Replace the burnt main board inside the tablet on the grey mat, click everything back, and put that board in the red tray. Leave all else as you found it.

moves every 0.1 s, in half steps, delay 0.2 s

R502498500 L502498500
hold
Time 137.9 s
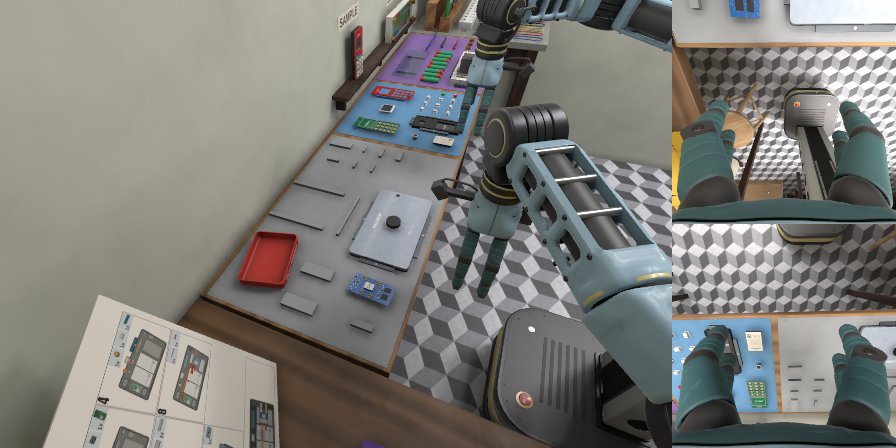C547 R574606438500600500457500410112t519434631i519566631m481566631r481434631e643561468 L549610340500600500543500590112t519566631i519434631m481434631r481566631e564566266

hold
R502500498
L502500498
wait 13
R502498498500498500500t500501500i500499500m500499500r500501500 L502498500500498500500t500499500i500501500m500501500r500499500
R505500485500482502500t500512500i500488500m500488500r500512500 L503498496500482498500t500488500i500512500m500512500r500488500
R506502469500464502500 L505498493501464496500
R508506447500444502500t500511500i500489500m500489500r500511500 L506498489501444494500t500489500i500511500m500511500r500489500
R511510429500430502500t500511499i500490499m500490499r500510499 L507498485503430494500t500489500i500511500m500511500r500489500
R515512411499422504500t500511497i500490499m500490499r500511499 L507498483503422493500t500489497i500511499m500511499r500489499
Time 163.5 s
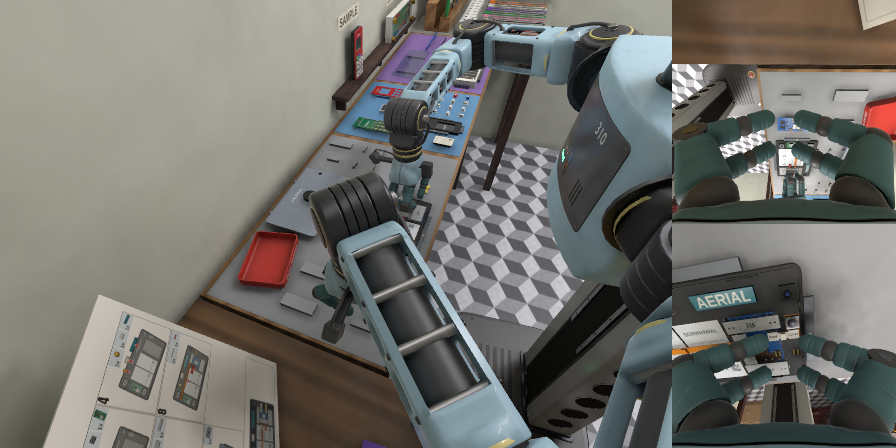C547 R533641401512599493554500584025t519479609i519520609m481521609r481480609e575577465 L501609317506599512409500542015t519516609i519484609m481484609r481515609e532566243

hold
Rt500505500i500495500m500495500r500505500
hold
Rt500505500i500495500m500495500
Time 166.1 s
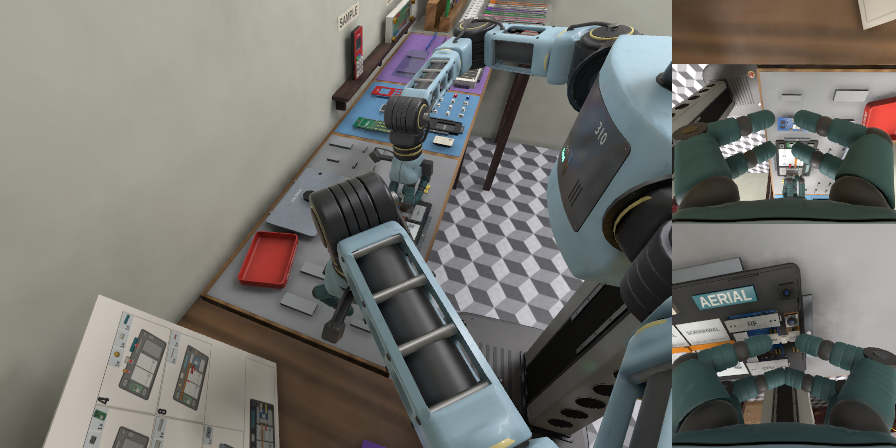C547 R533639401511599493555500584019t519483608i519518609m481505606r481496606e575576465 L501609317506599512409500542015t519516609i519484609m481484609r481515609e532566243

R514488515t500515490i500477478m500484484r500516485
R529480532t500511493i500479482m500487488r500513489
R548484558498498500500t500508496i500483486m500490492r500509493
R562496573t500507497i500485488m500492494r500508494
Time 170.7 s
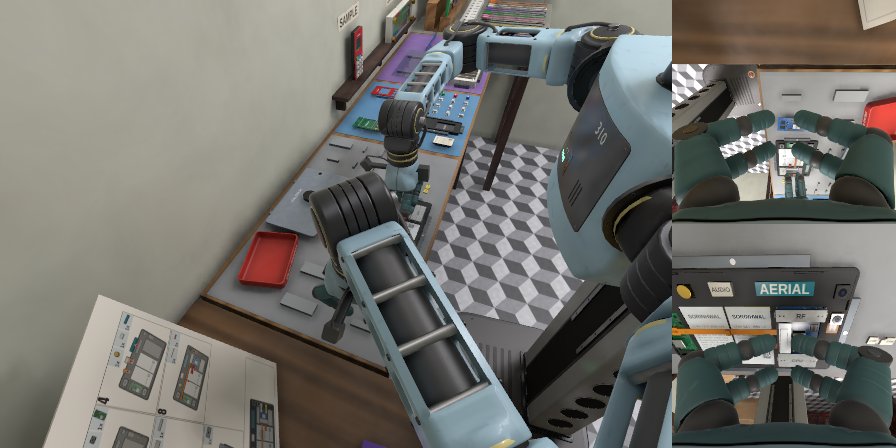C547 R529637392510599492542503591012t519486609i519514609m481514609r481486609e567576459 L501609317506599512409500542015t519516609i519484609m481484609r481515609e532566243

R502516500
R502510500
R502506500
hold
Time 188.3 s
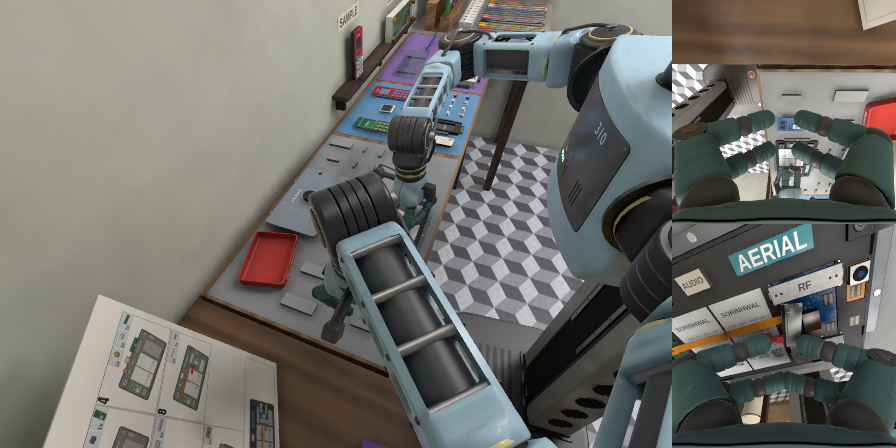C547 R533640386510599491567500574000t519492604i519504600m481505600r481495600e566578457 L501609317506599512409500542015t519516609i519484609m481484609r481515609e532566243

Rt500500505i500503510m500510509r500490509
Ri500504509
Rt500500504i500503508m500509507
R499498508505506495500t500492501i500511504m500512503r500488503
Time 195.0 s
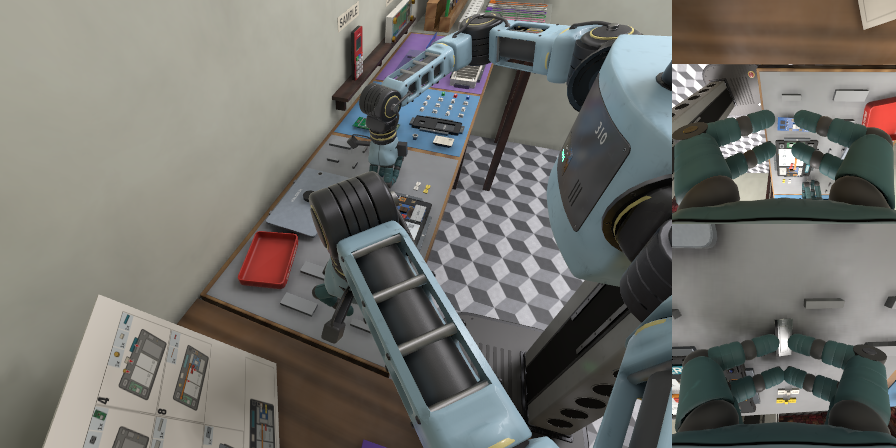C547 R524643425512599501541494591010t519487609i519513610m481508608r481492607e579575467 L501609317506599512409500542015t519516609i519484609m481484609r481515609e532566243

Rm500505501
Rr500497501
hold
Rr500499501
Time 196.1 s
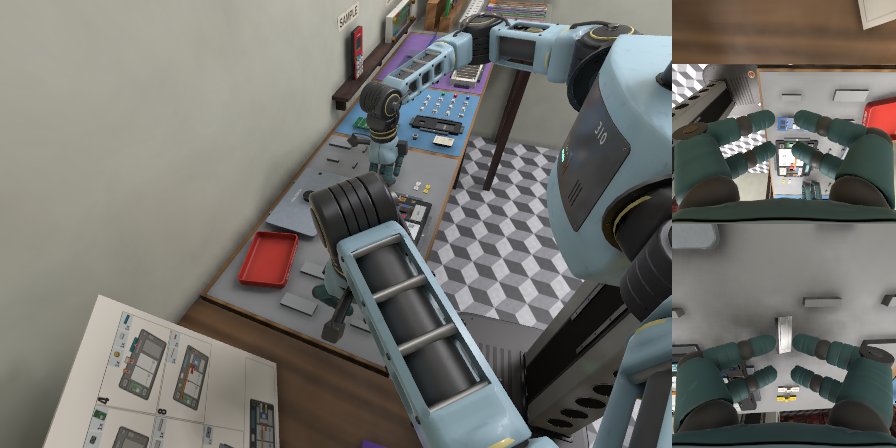C547 R524641424512599500543495590010t519487609i519513609m481513609r481487609e579575468 L501609317506599512409500542015t519516609i519484609m481484609r481515609e532566243

R503470462500572502500i500500501m500500501r500500501
R504472446500580502500t500501499i500498499m500498499r500502499
R505476432502584502500t500500501i500500501m500500501r500500501
R505482420500584502500t500502500i500498499m500498499r500503499
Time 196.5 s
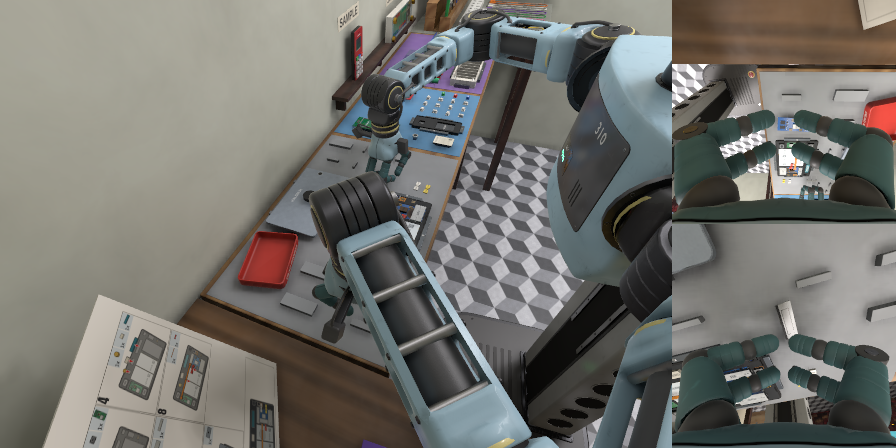C547 R524636419510599497571495570007t519488609i519512609m481512609r481488609e579573468 L501609317506599512409500542015t519516609i519484609m481484609r481515609e532566243

R504486413499586504500t500500501i500500501m500500501r500500501
R505492409499586504500
R505496409499586504500
R504500411499586504500
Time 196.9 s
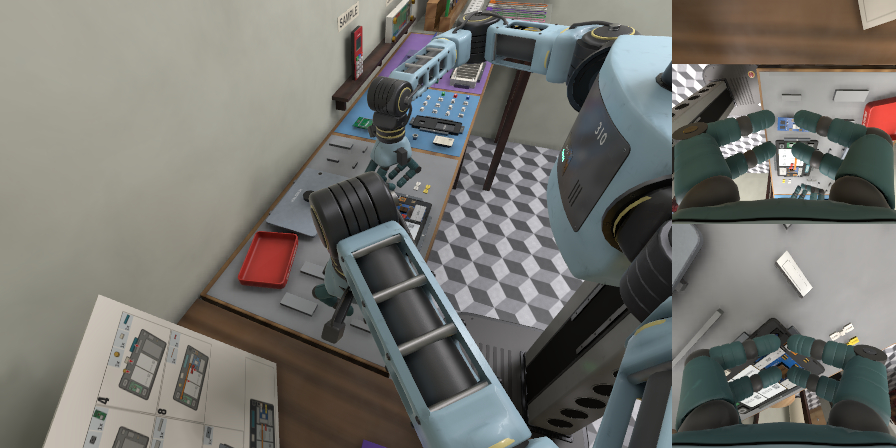C547 R524634406506600493595497531006t519489609i519511609m481511609r481490609e574574465 L501609317506599512409500542015t519516609i519484609m481484609r481515609e532566243

R506502416499584504500
R504506423499584504500e462508466
R507510432499584504500
R506516448500578502500
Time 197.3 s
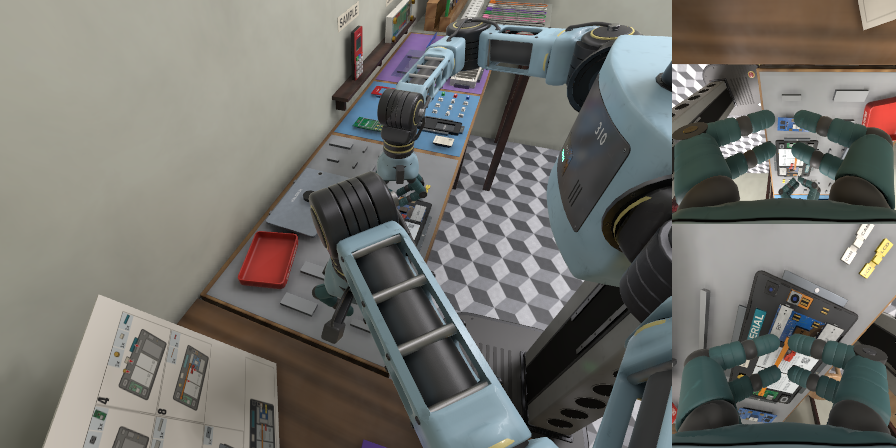C547 R524634393500600492599499486006t519489609i519511609m481511609r481489609e568576460 L501609317506599512409500542015t519516609i519484609m481484609r481515609e532566243

R505518462498568502500
R502514478498546502500
hold
hold
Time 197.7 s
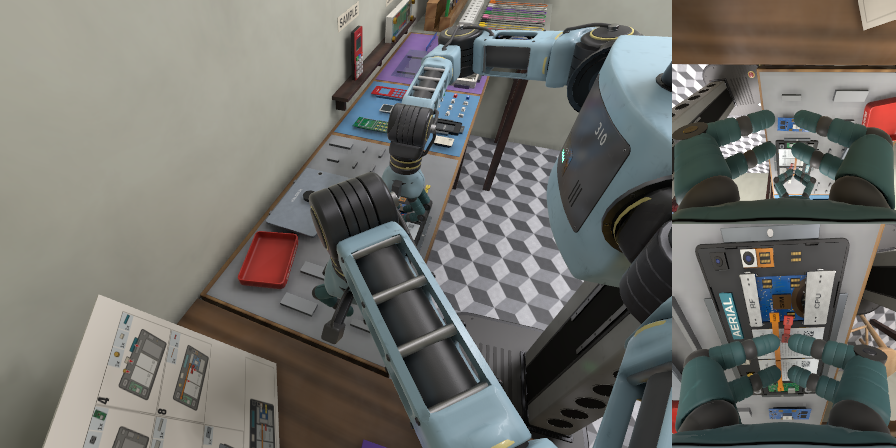C547 R524636385496600493586500449006t519489609i519511609m481511609r481489609e564577456 L501609317506599512409500542015t519516609i519484609m481484609r481515609e532566243

hold
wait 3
R504508501
R504518501
R504524501
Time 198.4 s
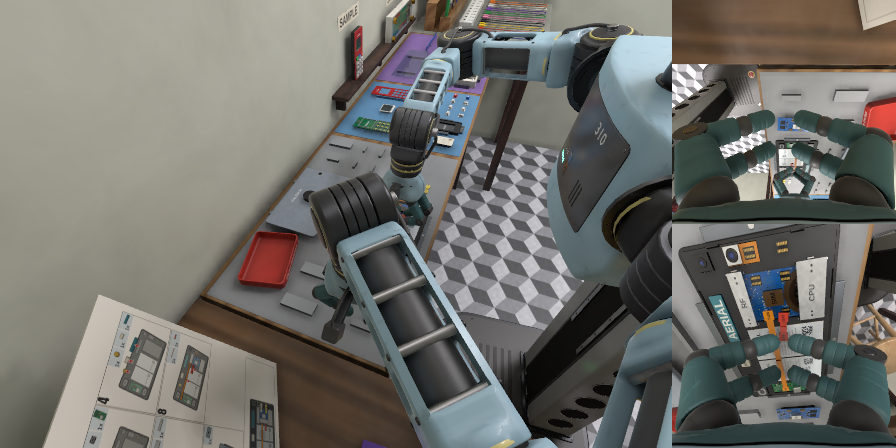C547 R524637385495600493584500446006t519489609i519511609m481511609r481489609e564578456 L501609317506599512409500542015t519516609i519484609m481484609r481515609e532566243

R502522500
R502516500
R502510500
R502506500
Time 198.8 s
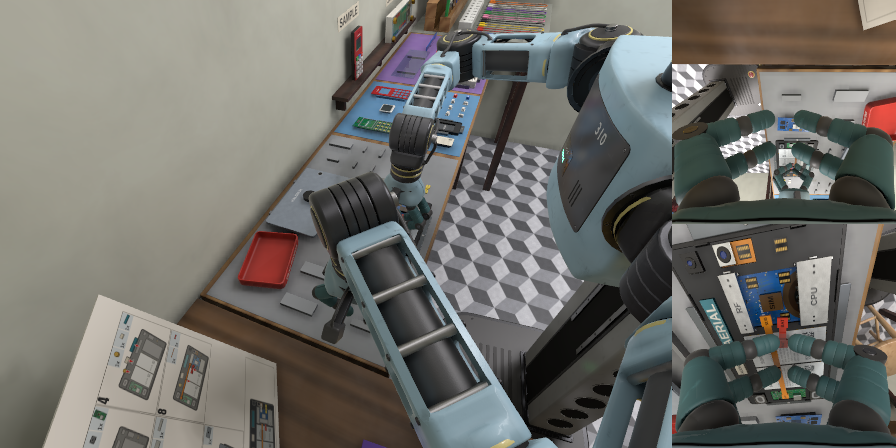C547 R524641385495600493584500446006t519489609i519511609m481511609r481489609e564580455 L501609317506599512409500542015t519516609i519484609m481484609r481515609e532566243

hold
hold
Rt500505500i500495500m500495500r500505500
hold
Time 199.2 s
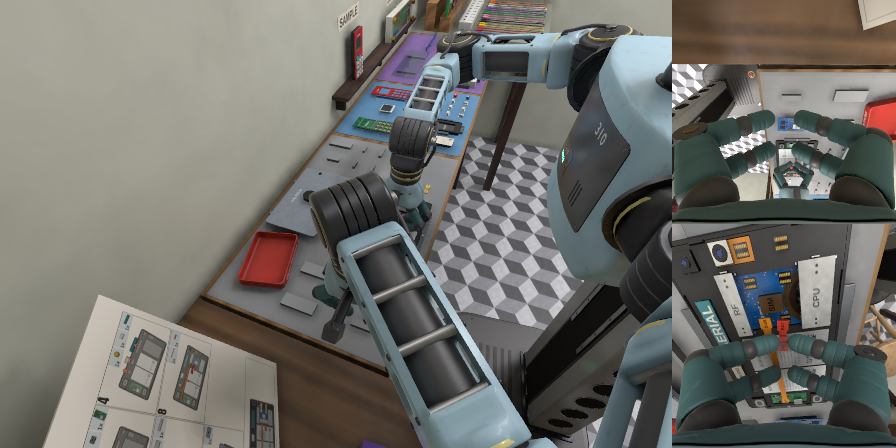C547 R524641385495600493584500446006t519489609i519511609m481511609r481489609e564580455 L501609317506599512409500542015t519516609i519484609m481484609r481515609e532566243

Rt500505500i500495500m500495500r500505500
Rt500501499i500499499m500499499r500501499
Rt500501498i500497497m500498497r500502497
Rt500503497i500495496m500495496r500505496
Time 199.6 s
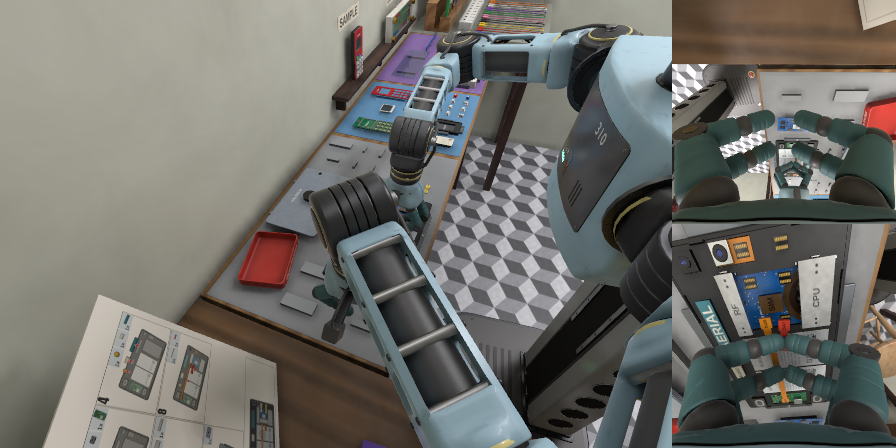C547 R524641385495600493584500446000t519493610i519508610m481507610r481493610e564580455 L501609317506599512409500542015t519516609i519484609m481484609r481515609e532566243

Rt500504498i500494497
Ri500494497m500495497r500506497
Rt500505498i500493496m500494497
Rr500506496
Ri500493495
hold
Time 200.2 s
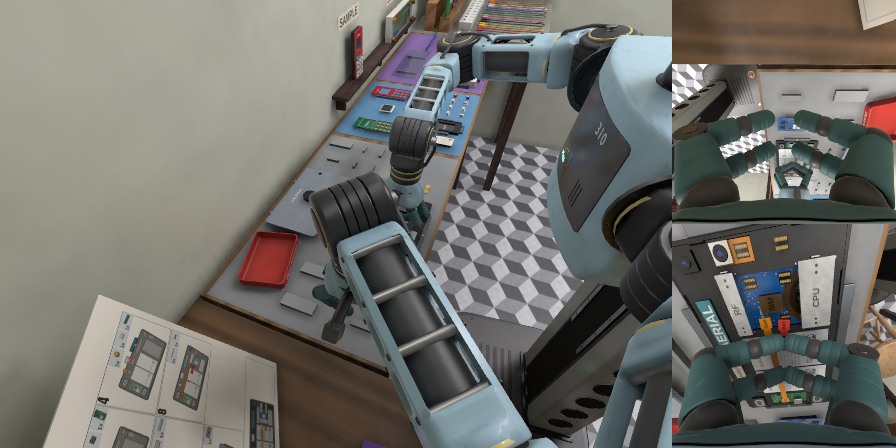C547 R524641385495600493584500446000t519494609i519507609m481506609r481494609e564580455 L501609317506599512409500542015t519516609i519484609m481484609r481515609e532566243

hold
R504492501
R506482503
R514474511500498500500
R526472523500496500500
R545476543500492500500
R564482561500490500500
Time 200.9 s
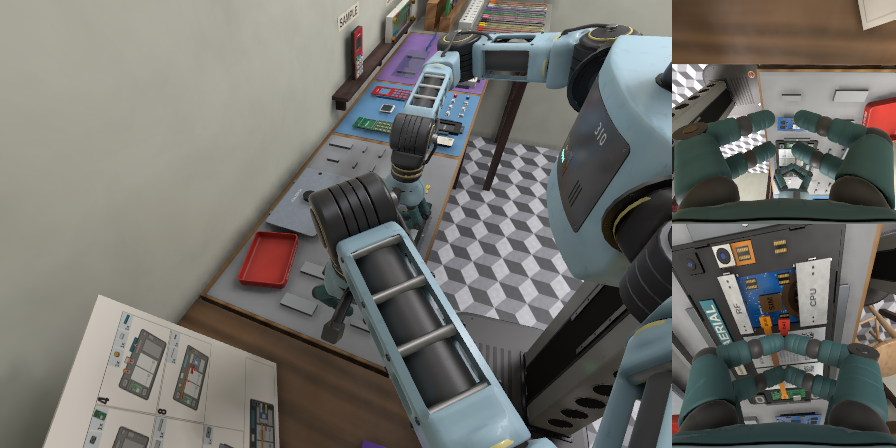C547 R525639385495600493584500446000t519494610i519507609m481506609r481494609e565579457 L501609317506599512409500542015t519516609i519484609m481484609r481515609e532566243

R579490576500490500500
R590498582500488500500
R592508582500488500500
R587516577500488500500
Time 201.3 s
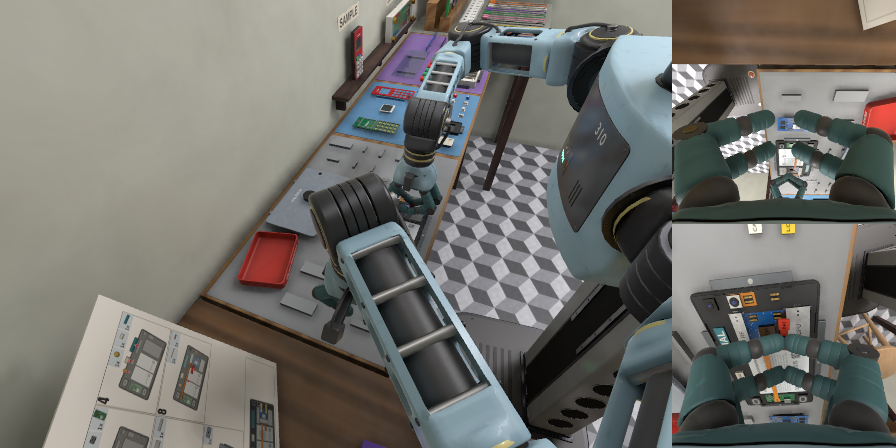C547 R535636395495600492587500451000t519494610i519507609m481506609r481494609e578577467 L501609317506599513409500542015t519516609i519484609m481484609r481515609e532566243

R569524564500490500500
R552528546500492498500
R531528528500494498500
R516522513e519500506
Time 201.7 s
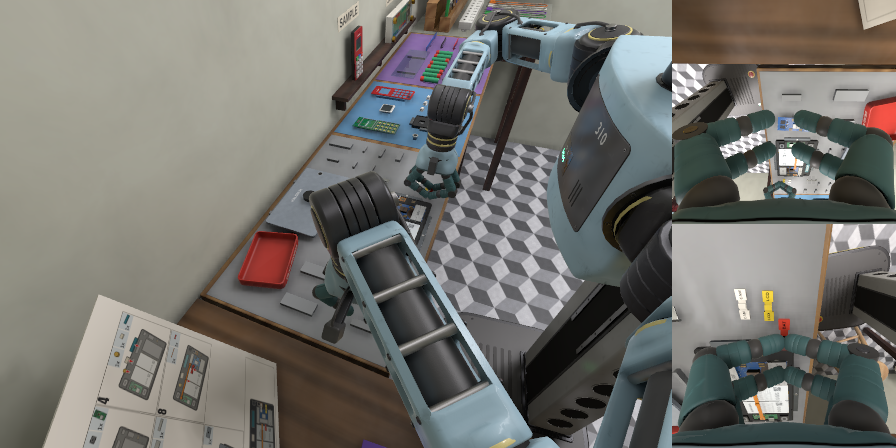C547 R547639406495600491590501456000t519494610i519507609m481506609r481494609e595576474 L501609317506599513409500542015t519516609i519484609m481484609r481515609e532566243

R507516505e504498501
R502510500t500504497i500495496m500496497r500504497
Rt500501499i500498499m500499499r500501499
Rt500499500i500501500m500501500r500499500
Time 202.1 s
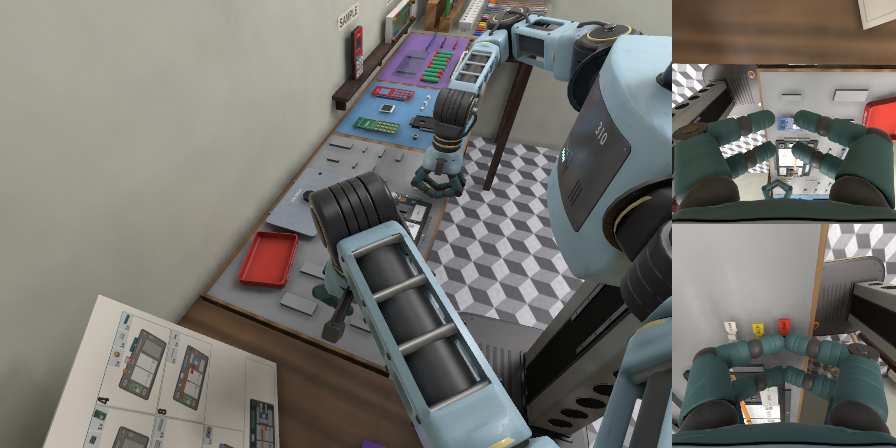C547 R550642409496600491591500458000t519494610i519507609m481506609r481494609e597576474 L501609317506599512409500542015t519516609i519484609m481484609r481515609e532566243

Rt500496500i500503500m500503500r500497500
Rt500492500i500507500m500507500r500493500
R502500500m500507500r500493500
hold
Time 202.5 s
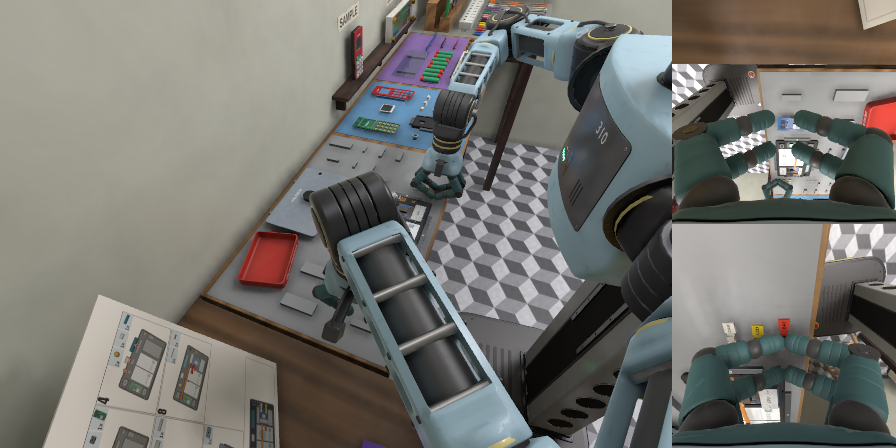C547 R550643409496600492591500458001t519491609i519509609m481508609r481492609e597576474 L501609317506599512409500542015t519516609i519484609m481484609r481515609e532566243

hold
hold
hold
R502492500
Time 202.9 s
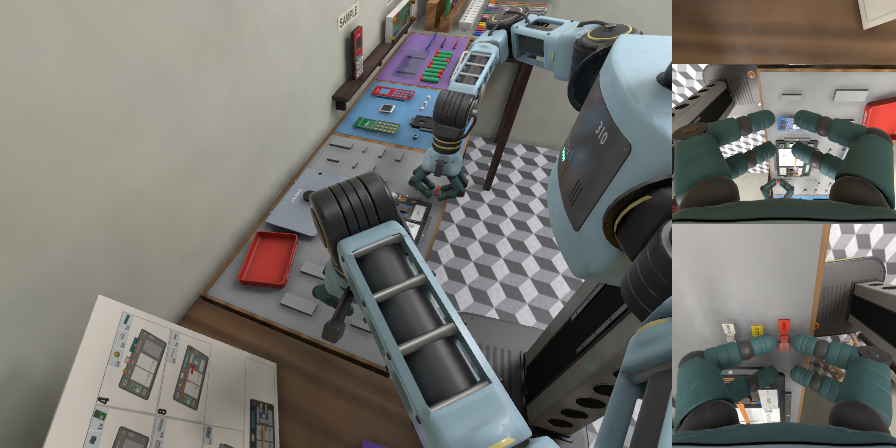C547 R550643409496600492591500458013t519486609i519514609m481514609r481486609e597576474 L501609317506599512409500542015t519516609i519484609m481484609r481515609e532566243

R500482498t500502500i500499500m500499500r500501500
R492470490502500500500t500502498i500497498m500497498r500503498
R478460476502500498500t500503500i500497500m500497500r500503500
R452460452504500499500t500501499i500497499m500498499r500502499
R427462432507500497500t500500501i500500501m500501501r500499501
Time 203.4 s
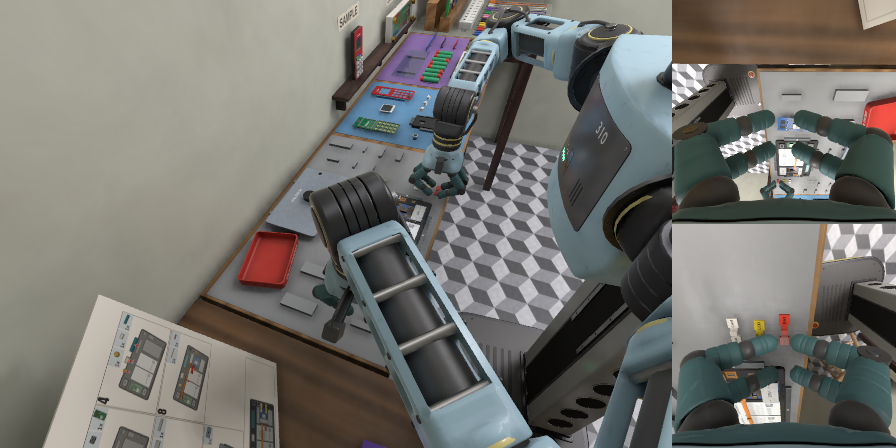C547 R549639408496600492591500458009t519488608i519512609m481512608r481488608e595575474 L501609317506599512409500542015t519516609i519484609m481484609r481515609e532566243

R407474411507500497500t500501499i500498499m500498499r500502499
R396482401507500497500t500500501i500500501m500500501r500500501e354500412
R395494397507500497500t500501499i500498499m500498499r500502499
R400504402506500499500t500503498i500495497m500496497r500504497
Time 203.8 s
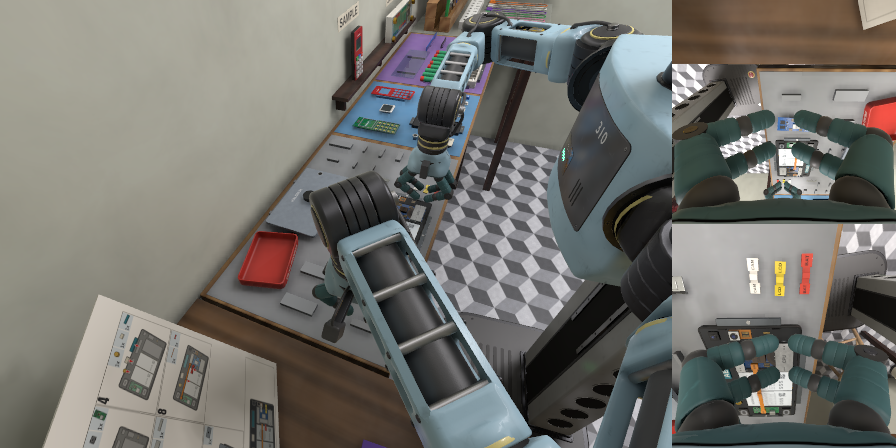C547 R536634396499600496591500458006t519488609i519511609m481511608r481489608e574576465 L501609317506599512409500542015t519516609i519484609m481484609r481515609e532566243

R418516418506500499500t500501500i500501500m500500501r500500501
R438524438t500500501i500501501
R464522463502500500500r500498502
Ri500501501m500501501
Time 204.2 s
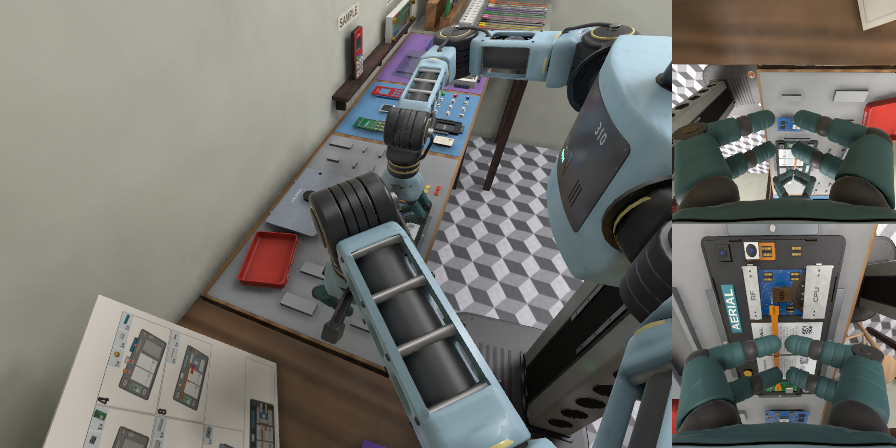C547 R522636382501600500591499458004t519490608i519510608m481510608r481490608e558576449 L501609317506599512409500542015t519516609i519484609m481484609r481515609e532566243

hold
hold
hold
hold
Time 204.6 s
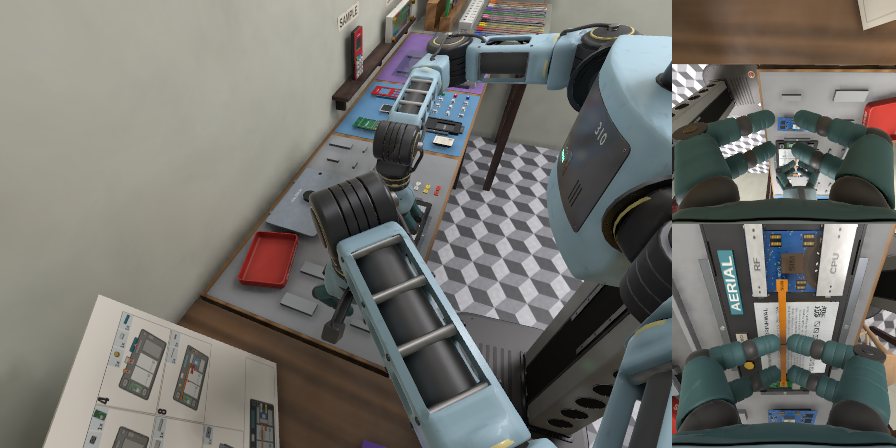C547 R519638380500600500591500458005t519489609i519511609m481511609r481489609e556577446 L501609317506599512409500542015t519516609i519484609m481484609r481515609e532566243

hold
R502510500
R502518500
R502524500
R502520500
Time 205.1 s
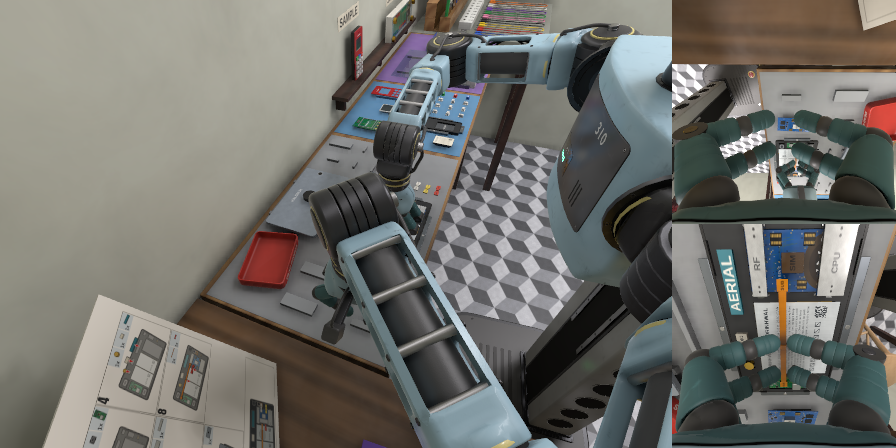C547 R519639380500600500591500458005t519489609i519511609m481511609r481489609e556578446 L501609317506599512409500542015t519516609i519484609m481484609r481515609e532566243

R502516500
R502512502
hold
hold
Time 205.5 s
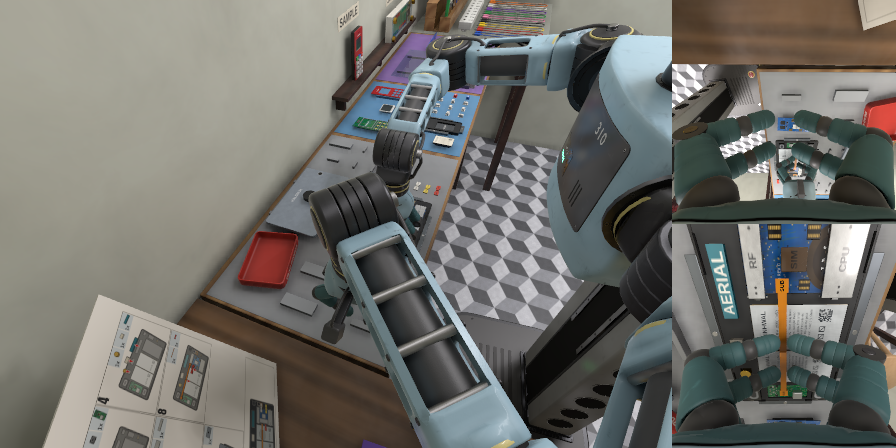C547 R519642380500600500591500458005t519489609i519511609m481511609r481489609e556579446 L501609317506599512409500542015t519516609i519484609m481484609r481515609e532566243

R502500500
Rt500505500i500495500m500495500r500505500
hold
Rt500505500i500495500m500495500r500505500
Rt500501499i500498499m500498499r500502499
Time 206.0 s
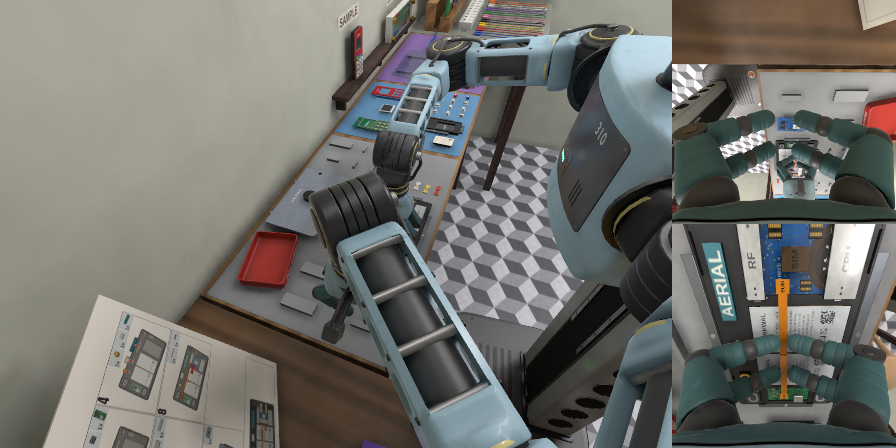C547 R519642380500600500591500458001t519491609i519509609m481509609r481491609e557579446 L501609317506599512409500542015t519516609i519484609m481484609r481515609e532566243

Rt500503498i500496497m500495497r500504497
Rt500504497i500495496m500495496r500505496
Ri500495496m500495496r500506496
Ri500494496m500494496
Rr500506496
Rt500505497i500493495m500493495r500507495
hold
R502494500t500505496i500492494m500492494r500508494
R502486500t500506496r500509494
R504480501i500491493m500491493r500509493
Rt500507495i500490492r500510492
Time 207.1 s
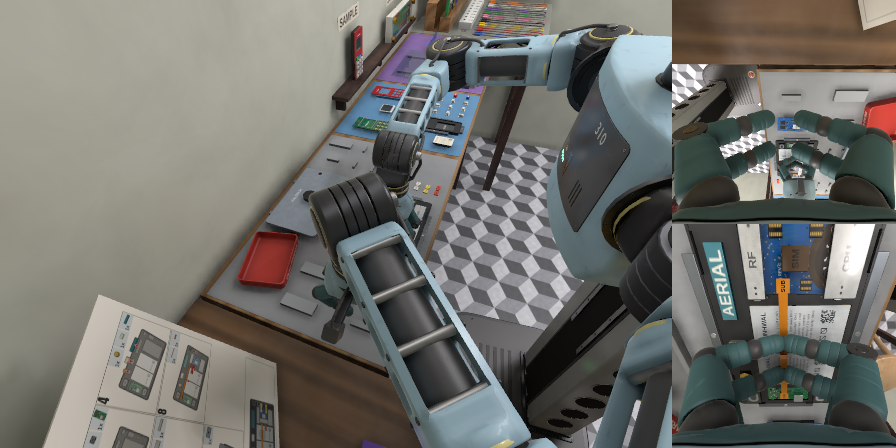C547 R519642380500600500591500458000t519494609i519506609m481506609r481494609e556579446 L501609317506599512409500542015t519516609i519484609m481484609r481515609e532566243

Rm500490492
R502496502i500489492r500511492
Rt500507494i500489491m500489491r500511491
hold
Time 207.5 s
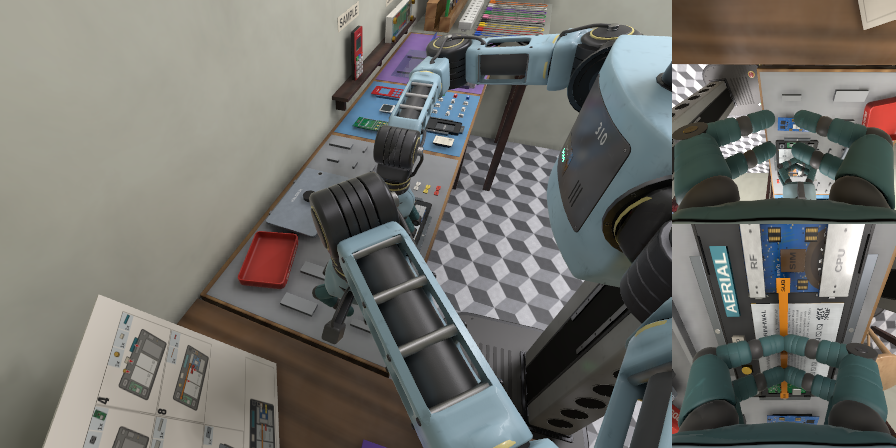C547 R519640380500600500591500458000t519494608i519506609m481506609r481494609e556578446 L501609317506599512409500542015t519516609i519484609m481484609r481515609e532566243

R503498505t500508494i500488490m500488490r500512490
R508492520t500507495i500490492m500490492r500510492
R517486542t500506496i500491493m500491493r500509493
R527482574t500505496i500492494m500492494r500508494
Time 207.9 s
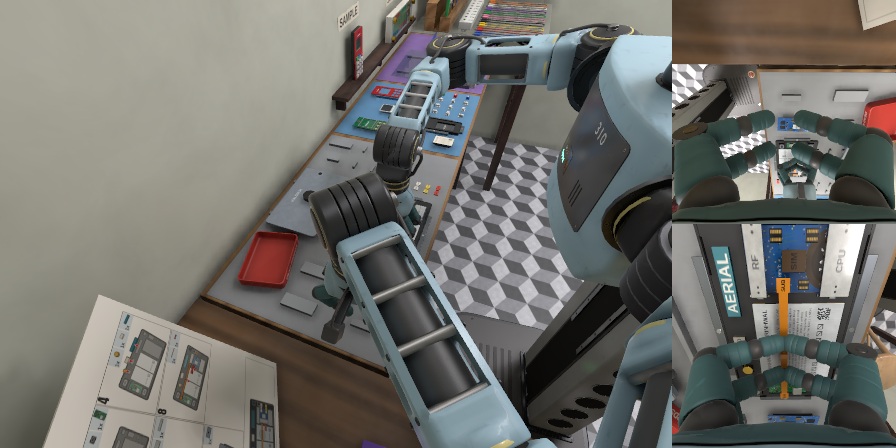C547 R519640380500600500591500458000t519494608i519506609m481506609r481494608e557578447 L501609317506599512409500542015t519516609i519484609m481484609r481515609e532566243

R536484600
R544490624t500505497i500493495m500493495r500507495
R550496635t500504497
R551500642r500506495
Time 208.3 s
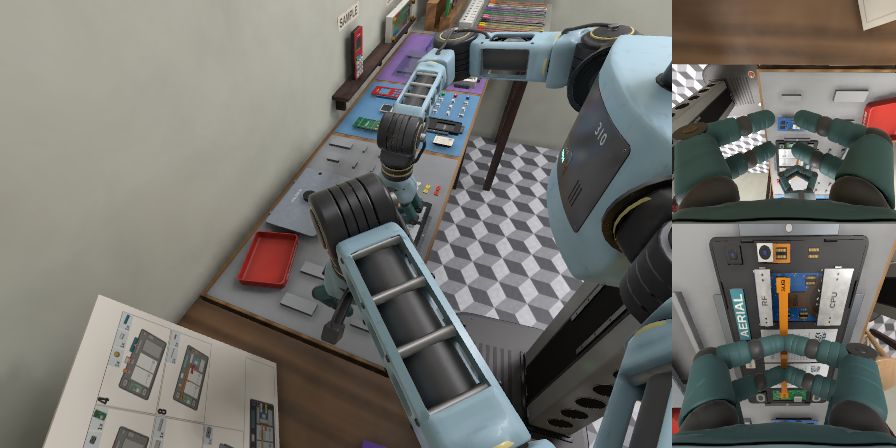C547 R523637391500600499591500458000t519494609i519506609m481506609r481494609e566576458 L501609317506599513409500542015t519516609i519484609m481484609r481515609e532566243

R553504642e621482573
R550510637m500494495e619480561
R547514631i500494495
R541522607r500506496
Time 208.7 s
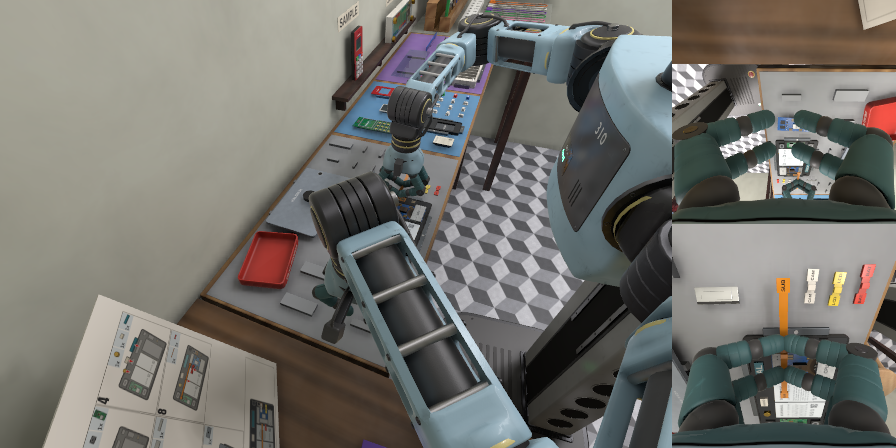C547 R531637413500600499591500458000t519494609i519506609m481506609r481494609e585574471 L501609317506599513409500542015t519516609i519484609m481484609r481515609e532566243

R531526583i500494496m500494496
R519526548
R510522524
R504516509
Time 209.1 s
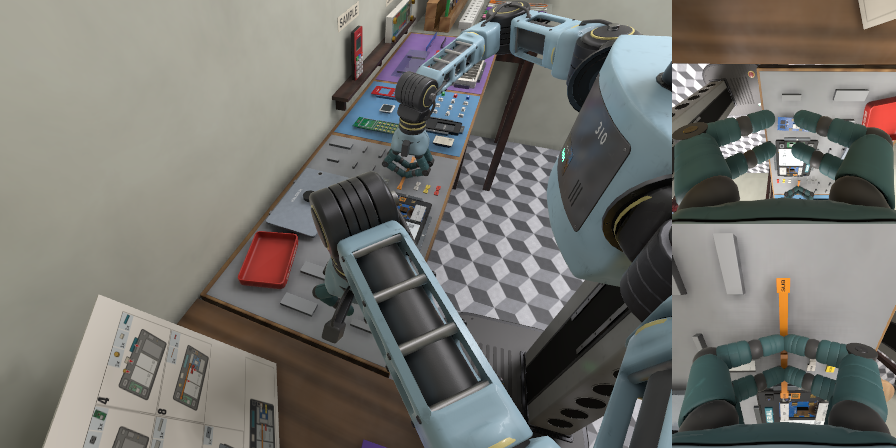C547 R537641430500600499591500458000t519494609i519506609m481506609r481494609e598573475 L501609317506599512409500542015t519516609i519484609m481484609r481515609e532566243

R502510502
Rt500501498i500497497m500497497r500502497
Rt500496500i500504499m500504499r500496499
Rt500492500i500508500m500508500r500492500
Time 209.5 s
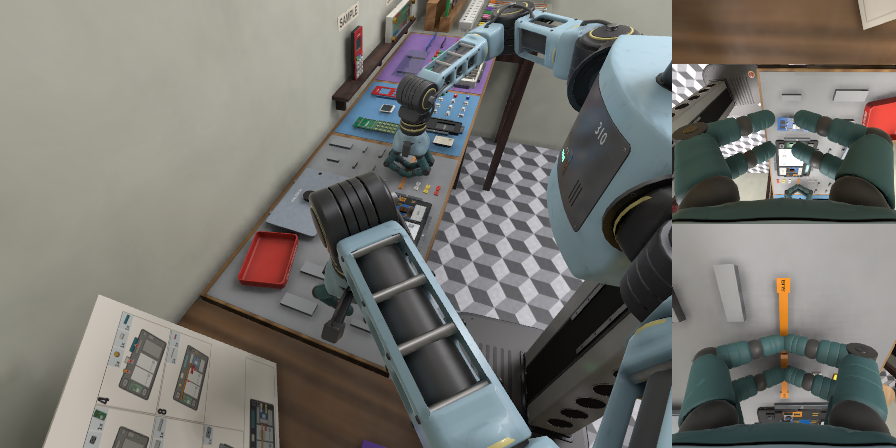C547 R537644432500600500591500458000t519494609i519506609m481506609r481494609e599573475 L501609317506599512409500542015t519516609i519484609m481484609r481515609e532566243

Rt500493501
Rr500495501
hold
Rt500499500
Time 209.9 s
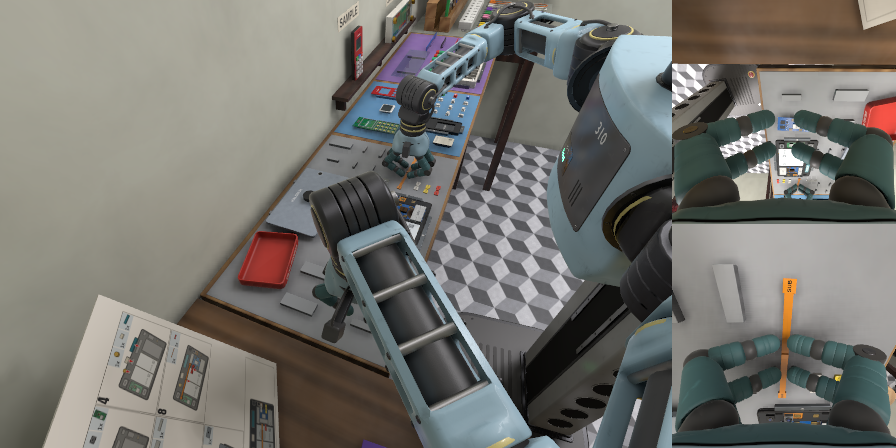C547 R537644432500600500591500458009t519487609i519512609m481512609r481488608e598573475 L501609317506599512409500542015t519516609i519484609m481484609r481515609e532566243

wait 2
R502492500
R502484498
R498470489t500502499i500497499m500497499r500503499
R492462476t500501500i500500501m500500501r500500501
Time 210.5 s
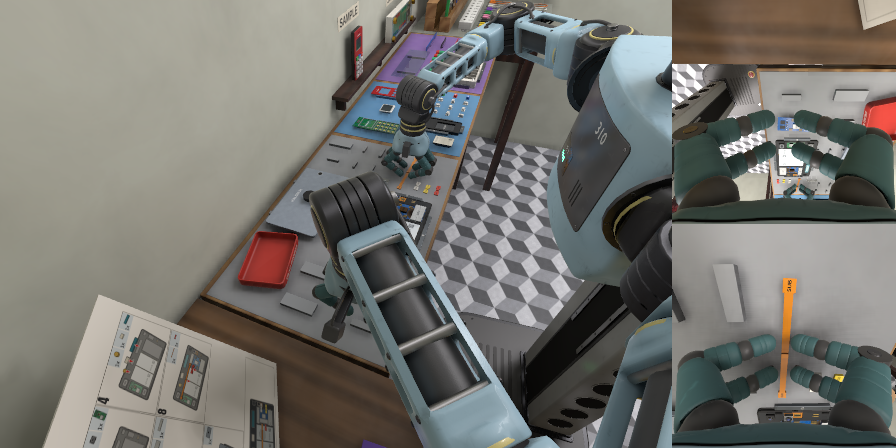C547 R537643432500600500591500458012t519486609i519514609m481514609r481486609e599573475 L501609317506599512409500542015t519516609i519484609m481484609r481515609e532566243

R481460452t500502499i500498499m500498499r500502499
R469462427t500501501i500500501m500500501r500500501
R459470403502500500500
R453480390
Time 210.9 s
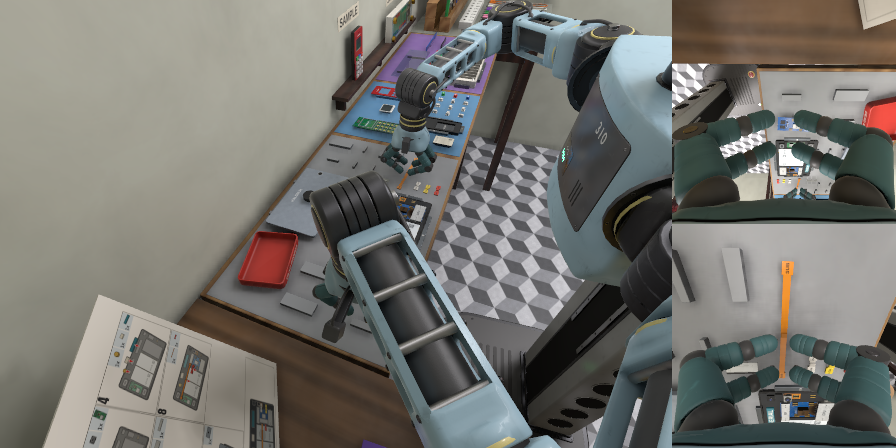C547 R535637426500600500591500458009t519488608i519512609m481512609r481488609e593572474 L501609317506599512409500542015t519516609i519484609m481484609r481515609e532566243

R452492385e390506447
R455502390e399506442
R464512410
R474518432
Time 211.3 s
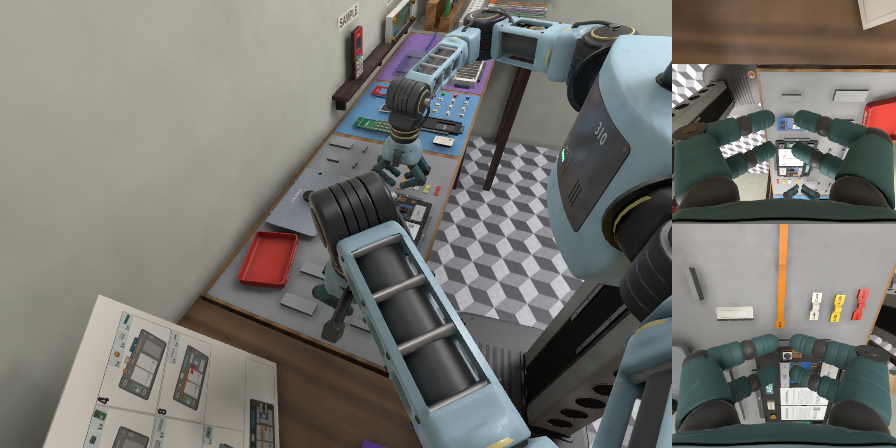C547 R527635409500600501591500458009t519488609i519513610m481513610r481487609e576573466 L501609317506599512409500542015t519516609i519484609m481484609r481515609e532566243

R485516459
hold
hold
hold
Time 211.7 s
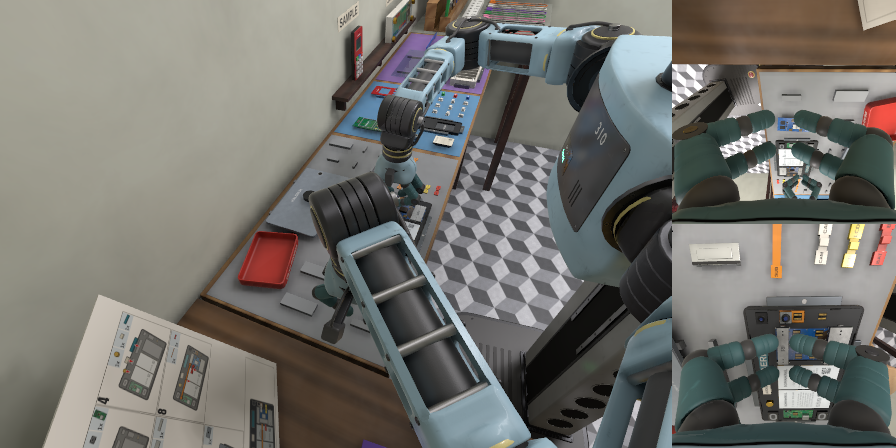C547 R523637400500600501591500458009t519488609i519513610m481513610r481487609e569575460 L501609317506599512409500542015t519516609i519484609m481484609r481515609e532566243

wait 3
R502510502
R502518502
R502522502
R502520500498500502500
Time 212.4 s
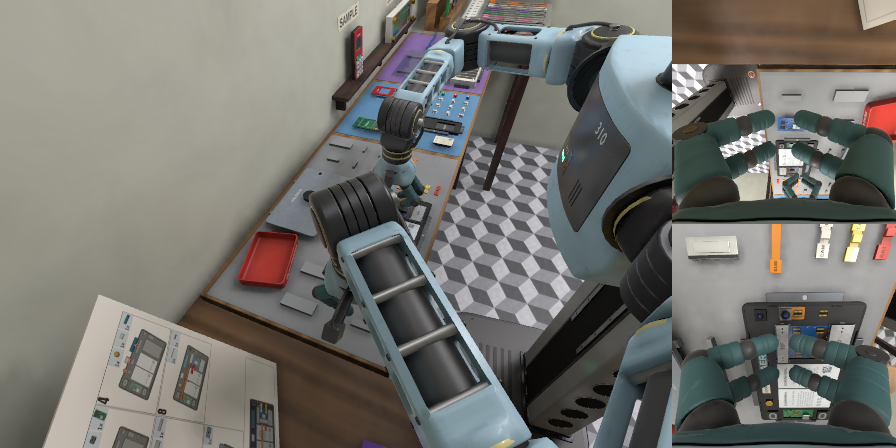C547 R523638400500600501591500458009t519488609i519513610m481513610r481487609e569575460 L501609317506599512409500542015t519516609i519484609m481484609r481515609e532566243

R502516500
R502512500
hold
hold
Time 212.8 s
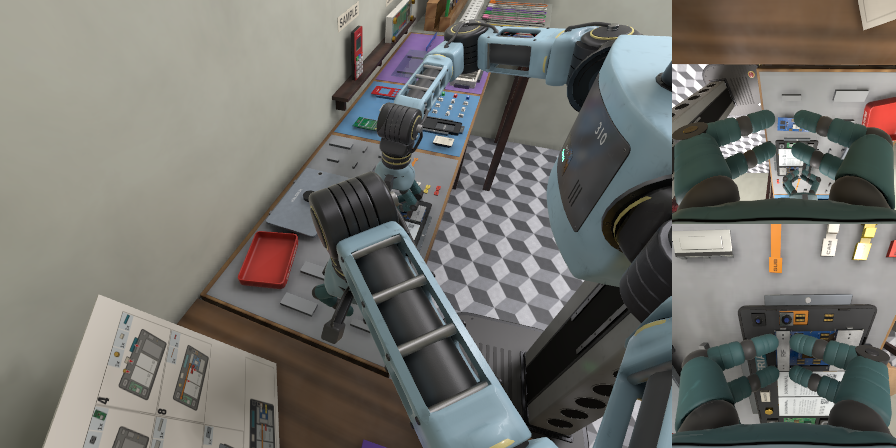C547 R523641400500600500591500458009t519488609i519513610m481513610r481487609e569577460 L501609317506599512409500542015t519516609i519484609m481484609r481515609e532566243

hold
Rt500505500i500495500m500495500r500505500
hold
Rt500500499i500495500m500495500r500505500
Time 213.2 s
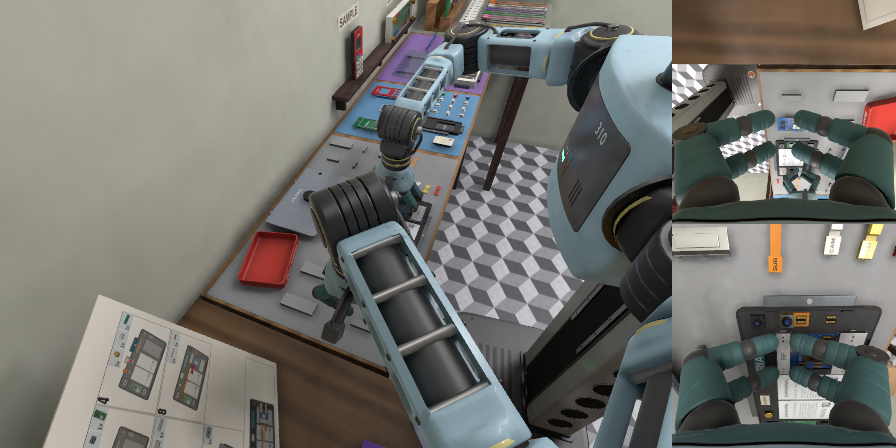C547 R523642400499600500591500458007t519488610i519512610m481512610r481488610e569577460 L501609317506599512409500542015t519516609i519484609m481484609r481515609e532566243

Rt500504497i500495496m500496497r500504497
Rt500504496
Rt500504498i500495496m500495496r500505496
Rt500504498r500506496
Ri500494496m500494496r500506496
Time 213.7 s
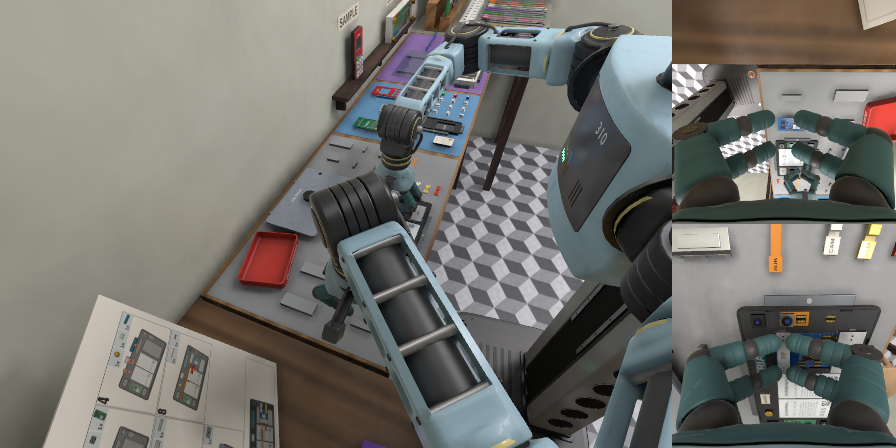C547 R523642400499600500591500458003t519490609i519510609m481510609r481490609e569577460 L501609317506599512409500542015t519516609i519484609m481484609r481515609e532566243

Rt500505497m500493495r500507495
Ri500493495
hold
Rt500506496i500492494m500491494r500509494
R502500500
Rt500507496i500491494m500490493r500510493
Rt500507495i500490493m500490492r500510492
R502498500
Rt500508494i500489492m500488491r500511491
hold
Rt500509494i500488491m500487490r500512490
hold
Rt500509493i500487490m500486489r500514489
Rt500510492i500486489m500486488r500514488
R504496501
R504492501i500485488m500485487r500515487
R504486501t500511491i500485487m500484486
R504482501i500484487r500516486
Rt500512490i500484486m500483485r500516485
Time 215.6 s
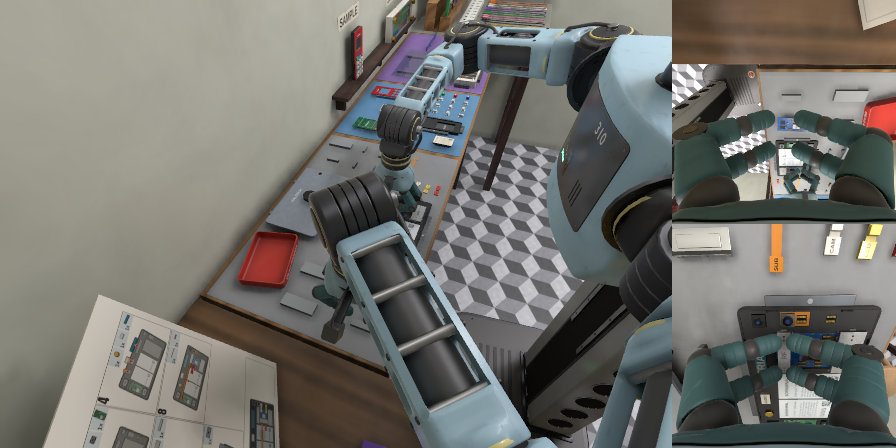C547 R523642400500600500591500458003t519490609i519510609m481510610r481491610e569577460 L501609317506599512409500542015t519516609i519484609m481484609r481515609e532566243

hold
Ri500483484m500482483r500517484
hold
Rt500513489i500482484m500481482r500518483
